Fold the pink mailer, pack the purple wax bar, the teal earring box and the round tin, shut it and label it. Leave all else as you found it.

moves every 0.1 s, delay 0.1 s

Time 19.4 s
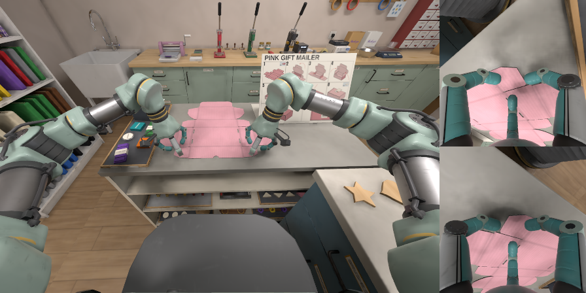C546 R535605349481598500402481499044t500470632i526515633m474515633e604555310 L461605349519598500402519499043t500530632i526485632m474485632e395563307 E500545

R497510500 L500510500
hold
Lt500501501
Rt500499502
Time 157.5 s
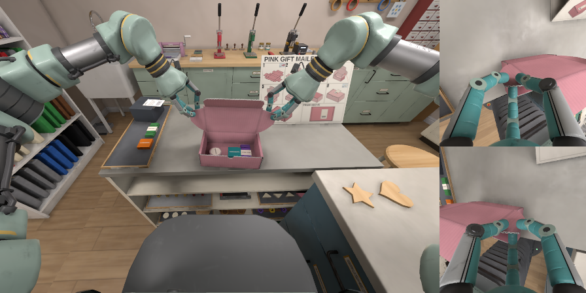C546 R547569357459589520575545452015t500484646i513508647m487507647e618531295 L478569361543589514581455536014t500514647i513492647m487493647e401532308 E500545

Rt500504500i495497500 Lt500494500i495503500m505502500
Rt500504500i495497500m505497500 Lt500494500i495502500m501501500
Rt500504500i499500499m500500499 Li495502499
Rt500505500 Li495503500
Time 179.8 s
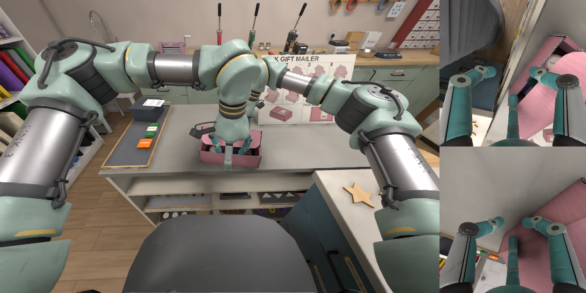C546 R515597372465594502498502400036t500474647i522515646m478513647e583544319 L508582321500600500421500561065t500540647i535479647m464481647e438525319 E500545

L502461517503500500500
Ri500499500 L503467529505500499500
Ri500499500 L504479536509500499500
L504489537512500498500
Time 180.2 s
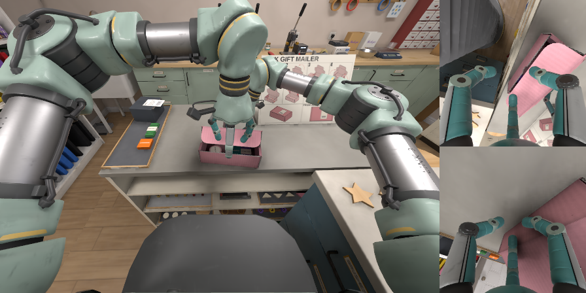C546 R515597372465594502498502400036t500474647i522514646m478513647e583544319 L509570324500600501421499561065t500540647i535479647m464480647e439516316 E500545

L504497534515500498500
L503500530515500498500
L502501520512500499500
hold
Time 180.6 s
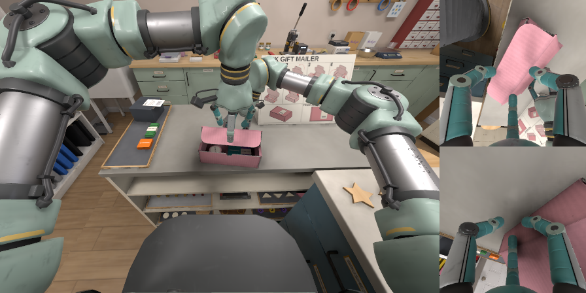C546 R515597372465594502498502400036t500474647i522514646m478513647e583544319 L510568336502599515421493560065t500540647i535479647m464480647e440514315 E500545

L500499503
hold
hold
hold
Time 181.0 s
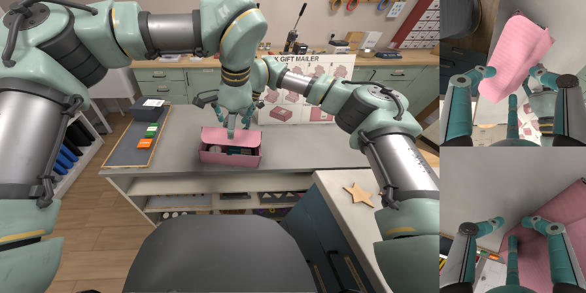C546 R515597372465594502498502400036t500474647i522514646m478513647e583544319 L511568340503598521421489560065t500540647i535479647m464480647e440514314 E500545

L499505497504500499500
R499499497 L498510495508501498500
L498513495508501499500
R499499496 L498513497506501499500
L499512499509500499500
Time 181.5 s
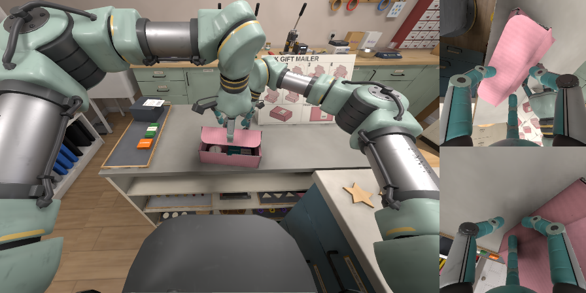C546 R515597372465594502498502400036t500474647i522513646m478513647e583544319 L511571339504596527421486560065t500540647i535479647m464480647e438515315 E500545

L500511500513500498500
Ri500500501 L500510501515500498500
Rm500501500 L500510503513500498500
L500511506
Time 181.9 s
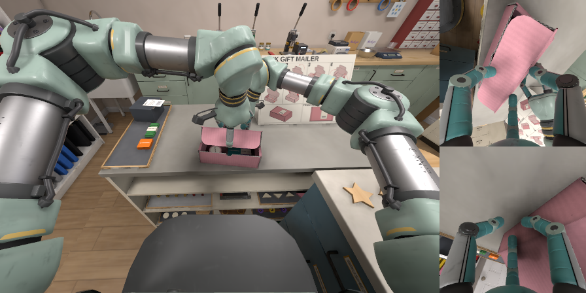C546 R515597371465594502498502400035t500474647i522513646m478512647e584544319 L511574339505592538421481558065t500540647i535480646m464480647e437517316 E500545

L501513509502500500500
L501513511496500500500
L502513512493500501500i500501500
Rm500502500 L501512511493500501500
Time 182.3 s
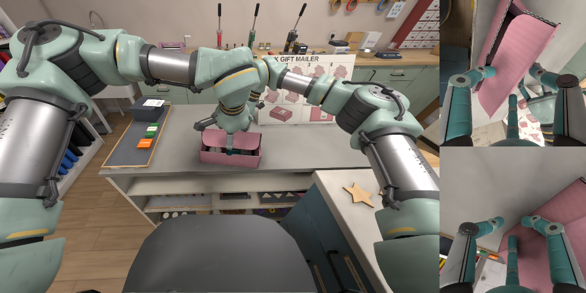C546 R515597372465594502498502400036t500474647i523513647m478512647e584544319 L511578342506590543421478557066t500540647i536479646m464480647e438520317 E500545

Ri499500499 L500511508
L499508503500500500500i498501501
Ri499501499 L499505498504500499500
Ri500501500
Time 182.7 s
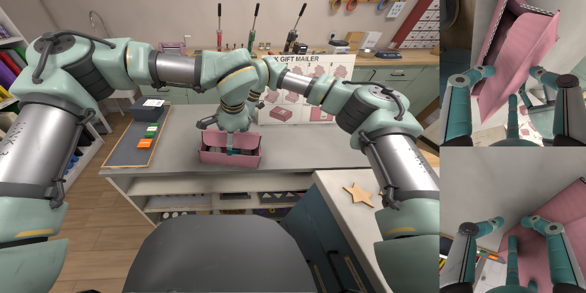C546 R515597371465594502498502400035t500474647i522512646m478512646e584544319 L511582345505593537421481558067t500540647i537479646m464480647e439523318 E500545

Li497502500
Li497502500m501499499
Ri501501500m500502500 L500500499501500500500i496502500m502499499
hold
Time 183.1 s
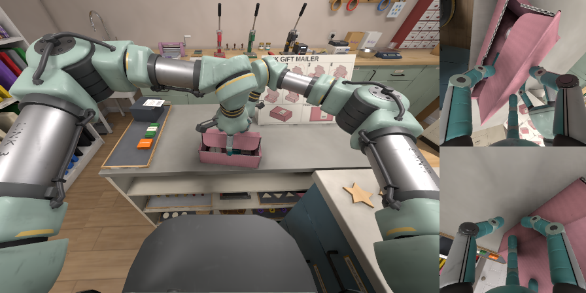C546 R515597371465594502498502400035t500474647i522512646m478512646e584544319 L511583345506591540420480557067t500540647i537479647m464480647e438523318 E500545

Ri501501501
Rm500503501 Li496502499
L499502497502500500500m502499500
L498505493506501499500
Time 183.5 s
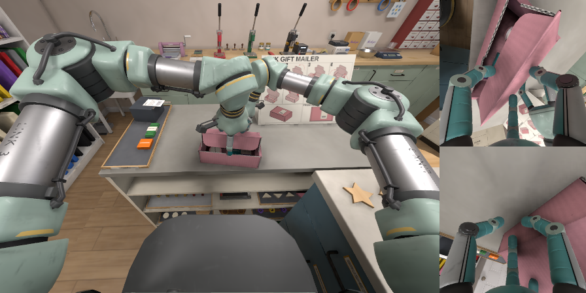C546 R515597371465594502498502400036t500474647i523513647m478512646e584544319 L511583344506591540420480557066t500540647i536479647m464480646e438523318 E500545

L498507490i496502499
L498507490501501500500m503498500
Ri499500499m500502500 L498506492491500501500m504498500
R500498499m500499500 L498506495481500503500
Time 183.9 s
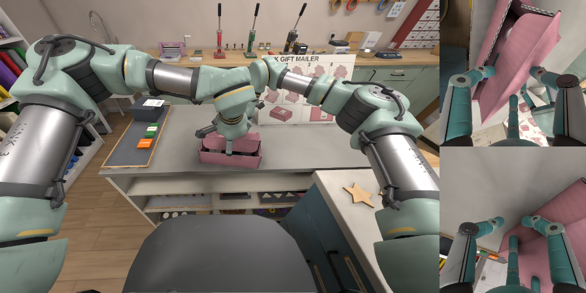C546 R515597371465594502498502400036t500474647i523513647m478514647e584544319 L511585343507589545421478557067t500541647i536479647m463481646e438523318 E500545

L499506496475500504500i495503499m505497500
L499508496475500503500
L500509496478500503500m506497500
L499509496480500502500m507497500
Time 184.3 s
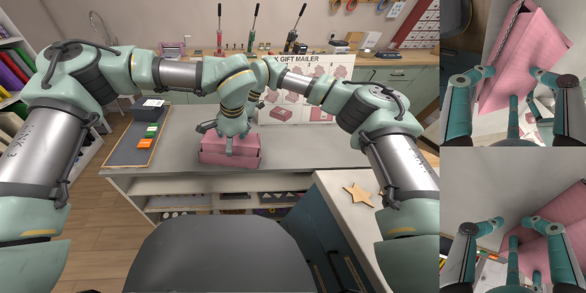C546 R515597371465594502498502400036t500474647i522513646m478514647e584544319 L511587341504597524421488560067t500541647i536479647m462481647e439526319 E500545

L500508496484500502500m507497500
L499507497488500502500m507497500
L500506498492501502500
L499504498494501502500i501499501
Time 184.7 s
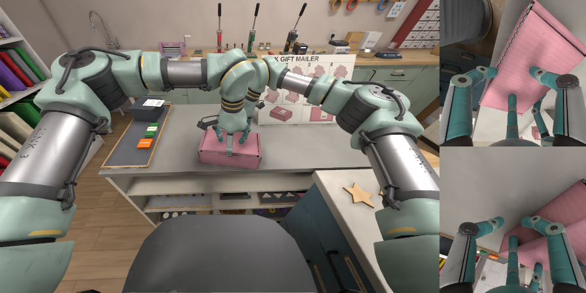C546 R515597371465594502498502400036t500474647i522513646m478514647e584544318 L511590340502600506421498561062t500540647i532481646m467478647e441529320 E500545

L499503498i503498501m502500500
L499502498497500501500
Li502499500m501500500
Lm501501500
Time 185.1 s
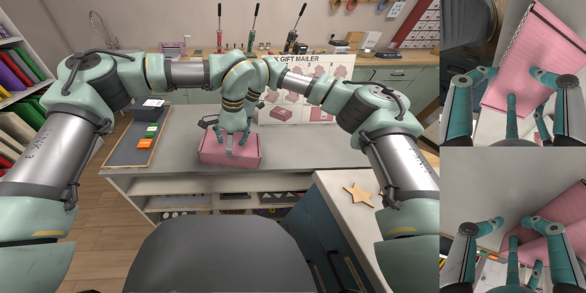C546 R515597371465594502498502400036t500474647i522513646m478514647e584544318 L511591340501600501421500562063t500540647i534480647m468478646e442530320 E500545

Lm500501500
hold
R501498501500501500500 Lm499501500
R509495509500504500500
R519490517500507500500t500505500i497498501m504497500 L500501499m498502500
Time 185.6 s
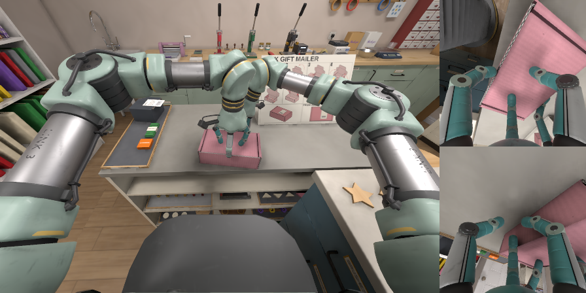C546 R515597372465594502498502400036t500474647i522513646m478514647e584544319 L511591340500600500421500562064t500540647i535480647m467478646e442530321 E500545

R532479519499509500500i492495501m505496500 L502501501500499500500
R541469516498509499500t500505500i492495500 L506501503500498500500m498502501
R549463512498504497500t500505500m505497500 L511501507500496500500
R552462509499498494500t500505500m505497499 L517500510499495500500t500501500m497501501
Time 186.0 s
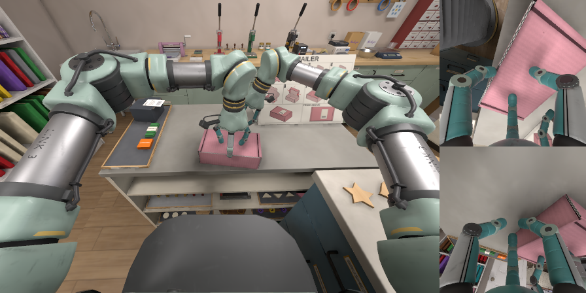C546 R525590378466594504488500401023t500480647i515509647m482510647e586541318 L512591340500600500421500561063t500540646i535480647m467481646e443530321 E500545

R549465505499493492500t500503499i496497498m505497498 L519500512499494500500
R541470501499492491500t500508496i489493494m511494494 L520500513500494500500m496499501
R527479498t500502499i497498499m503498499 L517501511500495500500m496497501
R513488497500496496500t500506498i494497497m506497497 L513501508500496500500
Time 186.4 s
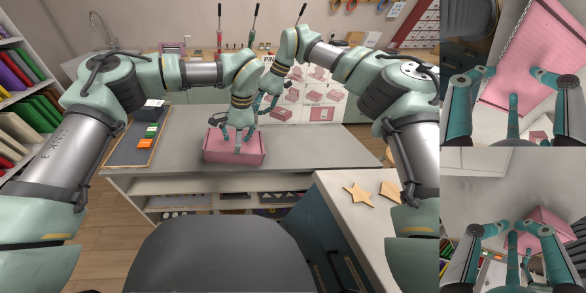C546 R541580380473596501495500400007t500486645i508505644m490506644e587532315 L518591344500600500417500556064t500541646i535480647m467482646e450531321 E500545

Rt500507497i493496496m508496496 L508500504m495496501
Rt500498502i505503503m496502503 Lt500499500
Rt500495503
Lm495496501
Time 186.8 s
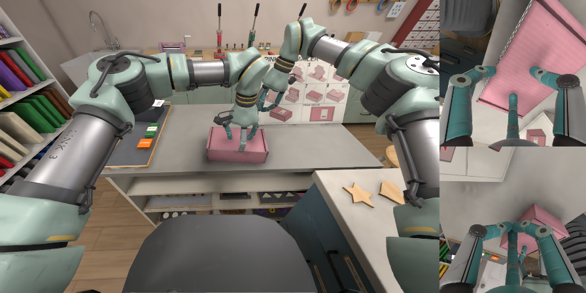C546 R543578379475597501497500400004t500489645i508504644m491505644e587530315 L520591346500600500416500553064t500541646i536480647m466481646e454531321 E500545

Rm497502501 Lm495496501
hold
R502497494500501499500 L497494499501501500500t500492500m506503501
R505494485500502497500 L493481497503503500500t500488500i500499500m510505500
R509491477500502495500 L488472499507502503500t500488500m511506500
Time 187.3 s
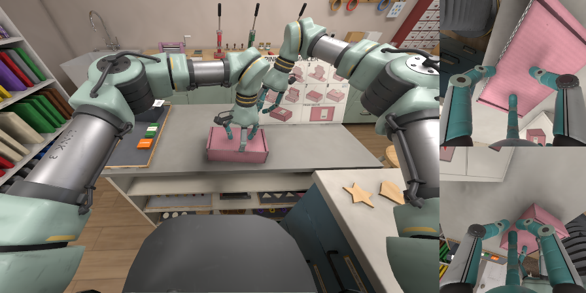C546 R543578379476597501497500400014t500485647i513507647m487507646e587530315 L520591346500600500416500554064t500539646i536480647m465480647e454531321 E500545

R510489471500502494500 L482469501511498508500t500488500m511506500
R511488469499502494500 L476474509515493513500t500488500m511506500
R511488469499503494500 L469479519517490516500t500490500m511506500
R509490475499502495500 L462482531518488517500t500492497i486509497m511506495
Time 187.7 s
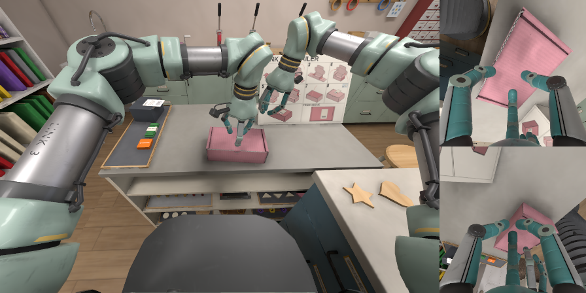C546 R547575371481598501494500400014t500485647i513507647m487507646e594526310 L515583347494599510416489552044t500523647i536479647m478487647e452522318 E500545

R505493484 L455484540518488518500t500498500i497502500m503502500
L450486546518488518500i492505500m501501500
L447488550519488518500i492505501
L445491552519488518500
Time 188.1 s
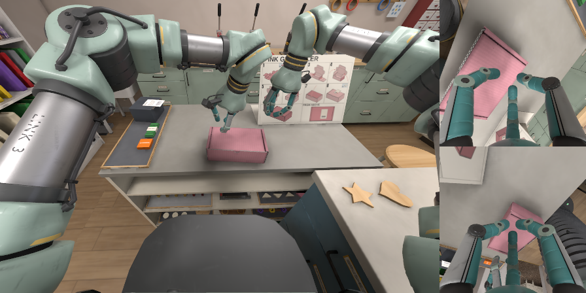C546 R549573366485599501493500400014t500485647i513507647m487507646e598524307 L502578360472592527414463536029t500517646i529483646m485491646e454515315 E500545

L444493553519488518500i490506500
L441497555517490520500t500496498i496502498m504502498
L436501558513494524500t500488494i487507493m515508492
L431507562508497527500t500500501i496502500m500500501
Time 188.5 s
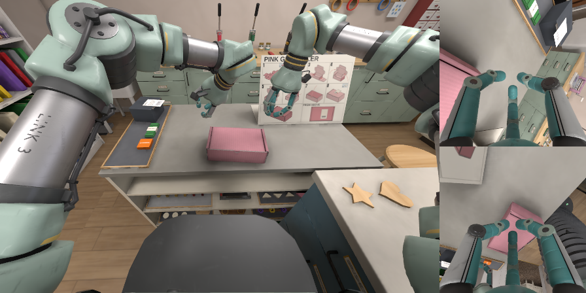C546 R549573365485599501493500400014t500485647i513507647m487507646e598524307 L483575378451577540420441515021t500517646i519489646m486492646e456515315 E500545

L427513566506500530500t500504502i500500502
L429516562505500531500i503499504
L436519553505501531500i500500502
L448519537504501528500m498499500e513569512
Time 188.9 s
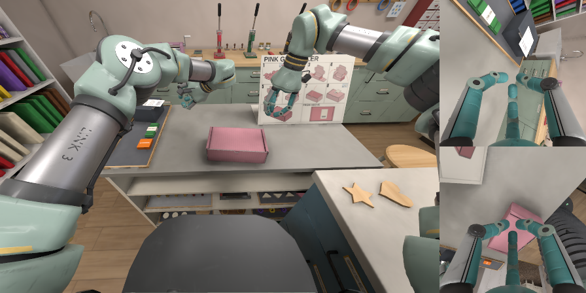C546 R549573365485599501493500400014t500485647i513507647m487507646e598524307 L460578399429555543442419508017t500516646i516491646m487493646e460527319 E500545

L460519521503501521500
L471520509502501515500
L478521502501501510500
L485518499501501507500
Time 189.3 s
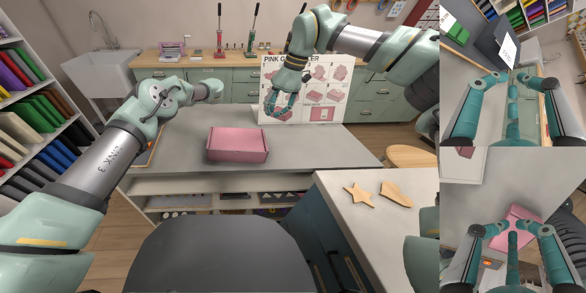C546 R549573365485599501493500400014t500485647i513507647m487507646e598524307 L445583409417533545465406505018t500517647i515491647m485492646e463544322 E500545

hold
hold
L498501497
L498500497
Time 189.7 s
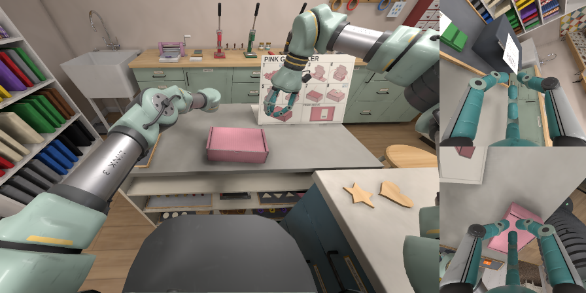C546 R549573365485599501493500400014t500485647i513507647m487507646e598524307 L442588410416528546471404504018t500517647i515491647m485492646e462548322 E500545

hold
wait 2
L498499497
hold
R498498498
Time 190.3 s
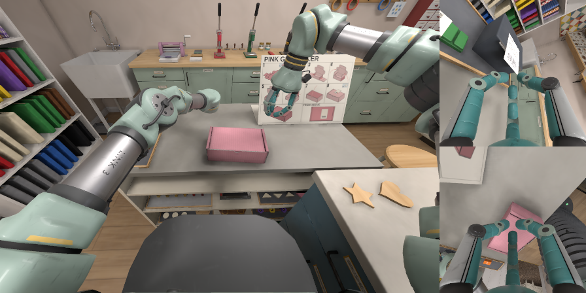C546 R549573365485599501493500400014t500485647i513507647m487507646e598524307 L442588410416528546471404505018t500517647i515491647m485492646e461548322 E500545

hold
hold
hold
R499499499 L492502499500499501500
L485504501500499502500
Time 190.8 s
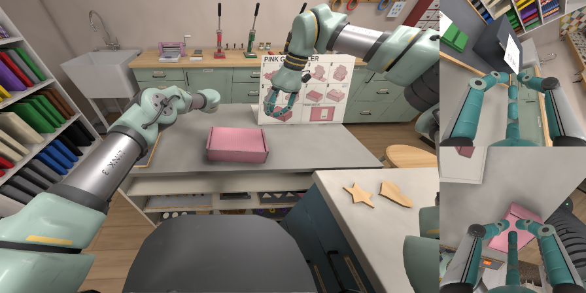C546 R549573365485599501493500400014t500485647i513507647m487507646e598524307 L442588409416528546471404504018t500517647i515491647m485492646e461548322 E500545

L480506502500499503500
L478505502501499503500
L479503501
L481501500
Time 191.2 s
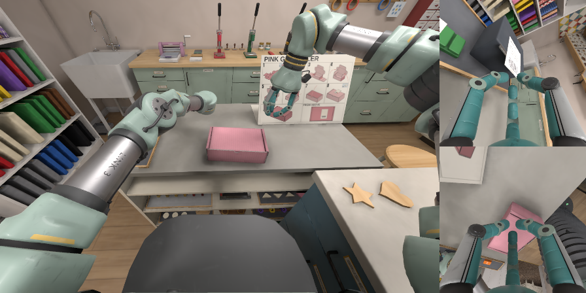C546 R549573365485599501493500400014t500485647i513507647m487507646e598524307 L437590411414526545473404504018t500517647i515491647m485492646e460551323 E500545

L486499499
hold
hold
Lt500496500i496503500m503502500
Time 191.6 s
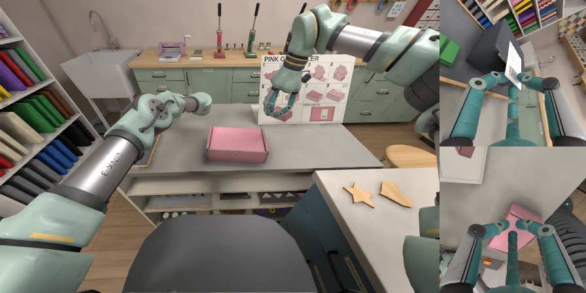C546 R549573365485599501493500400014t500485647i513507647m487507646e598524307 L432591411414524545474403503018t500517647i515491647m485492646e457551323 E500545

Lt500495500i495503500m504502500
Lt500495500i495503499m504502500
Lt500495500i494503499m504502500
Lt500495500i495503500m504502500
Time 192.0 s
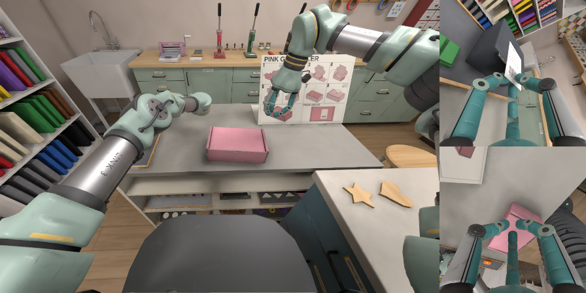C546 R549573365485599501493500400014t500485647i513507647m487507646e598524307 L432591411414524545474403503010t500513647i511494647m488493647e457551323 E500545

Lt500499500i496502500m504503500
Lt500501500i496502500m505503500
hold
Lt500495498i495502497m504503497
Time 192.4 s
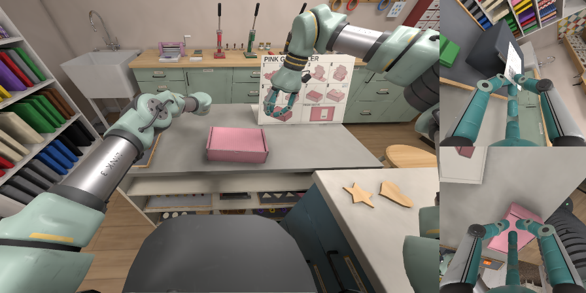C546 R549573365485599501493500400014t500485647i513507647m487507646e598524307 L432591411414524545474403503003t500511647i507496647m492495647e457551323 E500545

Lt500489495i488506492m511507492
Lt500483491i482510486m518510486
Lt500483490i480511485m519511485
Lt500484491m519511486
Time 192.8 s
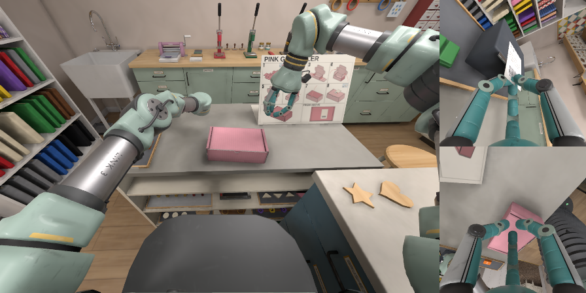C546 R549573365485599501493500400014t500485647i513507647m487507646e598524307 L432591411414524545474403503000t500509646i505498646m494496646e457551323 E500545

hold
hold
hold
L499499498
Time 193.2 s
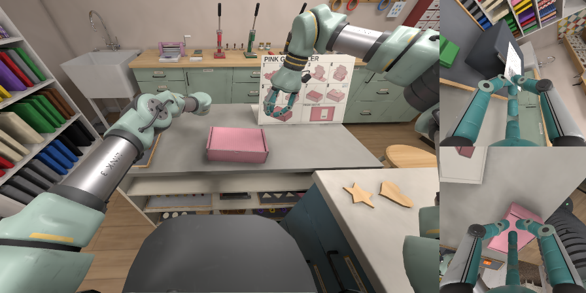C546 R549573365485599501493500400014t500485647i513507647m487507646e598524307 L432591411414524545474403503000t500509646i505498646m494497646e457551323 E500545

hold
L499497498
L500491497499500497500
L501484497499500494500
L503477497499500492500
L505472497499501491500
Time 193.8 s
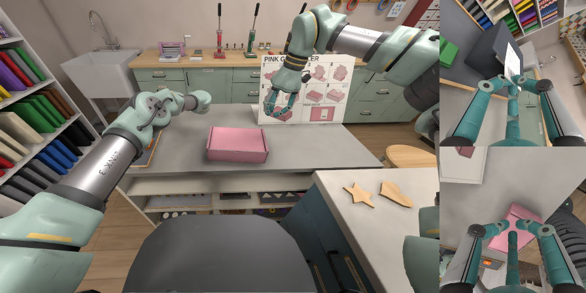C546 R549573365485599501493500400014t500485647i513507647m487507646e598524307 L432589411414527544472404504000t500509646i505497646m494497646e456549323 E500545

L507468496499500490500
L507467496499500491500
L506476497500500493500
hold
